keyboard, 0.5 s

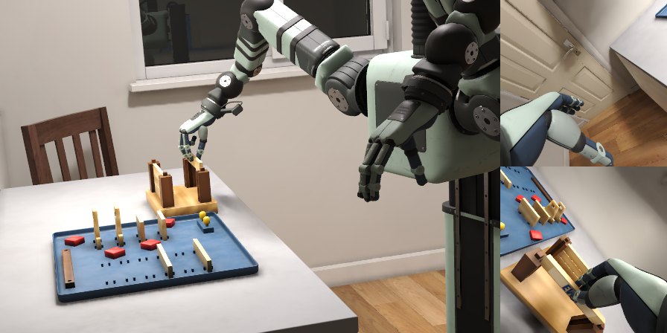R -170 427 2057, -6 100 -3, -96 -7 -29, 4, tips 12 30 105, 18 47 106, 3 47 107, -8 34 56. L 177 287 1104, 0 100 0, 86 0 50, 81, tips 13 10 103, 18 -89 104, 3 -89 105, -11 -90 102. Base. Camera 554, -1 22 98, 100 7 0

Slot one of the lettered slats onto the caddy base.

R> a1 f37 s1 j1 x4
